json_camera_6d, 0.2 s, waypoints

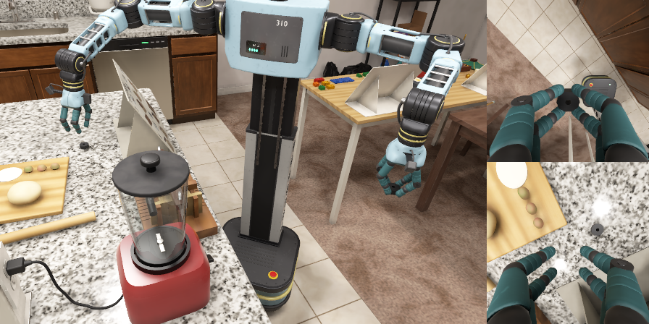R -563 -123 1183, -16 84 52, 10 -51 85, 34, tips 18 -25 131, 19 25 131, -19 25 131, -19 -25 131. L 376 62 873, -4 83 56, -95 -20 22, 9, tips 19 13 131, 19 -13 130, -19 -11 130, -19 13 130. Base. Camera 729, 5 -83 -56
{"right": {"position": [-0.563, -0.123, 1.183], "rotation": [-0.982, -0.190, 0.000, 0.099, -0.511, 0.854], "gripper": 0.034, "thumb": [0.018, -0.025, 0.131], "index": [0.019, 0.025, 0.131], "middle": [-0.019, 0.025, 0.131], "ring": [-0.019, -0.025, 0.131]}, "left": {"position": [0.376, 0.062, 0.873], "rotation": [-0.297, 0.526, -0.797, -0.954, -0.202, 0.223], "gripper": 0.009, "thumb": [0.019, 0.013, 0.131], "index": [0.019, -0.013, 0.130], "middle": [-0.019, -0.011, 0.130], "ring": [-0.019, 0.013, 0.130]}, "base": [0.000, 0.000, 0.000]}

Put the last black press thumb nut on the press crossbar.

{"right": {"position": [-0.593, -0.109, 1.264], "rotation": [-0.975, -0.175, 0.137, 0.210, -0.532, 0.820], "gripper": 0.034, "thumb": [0.018, -0.025, 0.131], "index": [0.019, 0.025, 0.131], "middle": [-0.019, 0.025, 0.131], "ring": [-0.019, -0.025, 0.131]}, "left": {"position": [0.376, 0.062, 0.873], "rotation": [-0.297, 0.516, -0.803, -0.954, -0.201, 0.224], "gripper": 0.000, "thumb": [0.019, 0.010, 0.130], "index": [0.019, -0.009, 0.128], "middle": [-0.019, -0.007, 0.128], "ring": [-0.019, 0.008, 0.128]}, "base": [0.000, 0.000, 0.000]}
